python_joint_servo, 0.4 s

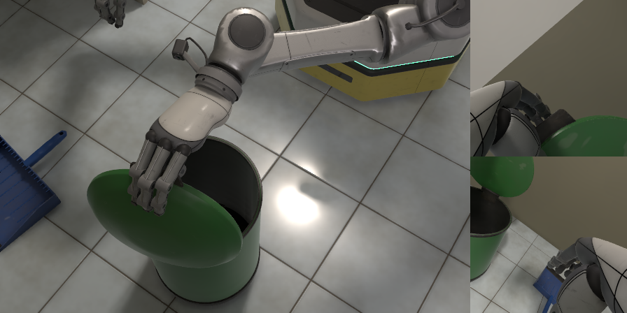R joints 40 59 -27 109 -131 81 -138, 617 -271 495, 0 0 -100, 100 0 0, 104, tips 9 -10 133, 25 112 135, 7 113 135, -11 113 131. L joints 64 12 -45 54 -18 -51 74, 930 48 589, 65 7 -76, -76 -8 -65, 55, tips 13 -15 134, 24 -86 135, 6 -86 135, -11 -89 132. Torso joints 266. Camera 1123 328 1264, -38 -29 -88, -57 82 -2
right.servo_j([0.692, 1.034, -0.477, 1.901, -2.291, 1.412, -2.405])
right.gripper.move(0.104)
right.move_thumb(0.009, -0.010, 0.133)
right.move_index(0.025, 0.112, 0.135)
right.move_middle(0.007, 0.113, 0.135)
right.move_ring(-0.011, 0.113, 0.131)
left.servo_j([1.111, 0.216, -0.781, 0.946, -0.313, -0.889, 1.284])
left.gripper.move(0.055)
left.move_thumb(0.013, -0.015, 0.134)
left.move_index(0.024, -0.086, 0.135)
left.move_middle(0.006, -0.086, 0.135)
left.move_ring(-0.011, -0.089, 0.132)
torso.move(0.266)

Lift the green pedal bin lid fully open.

left.servo_j([1.197, 0.178, -0.786, 0.698, -0.304, -0.743, 1.331])
left.gripper.move(0.052)
left.move_thumb(0.013, -0.017, 0.134)
left.move_middle(0.006, -0.087, 0.136)
left.move_ring(-0.011, -0.087, 0.132)
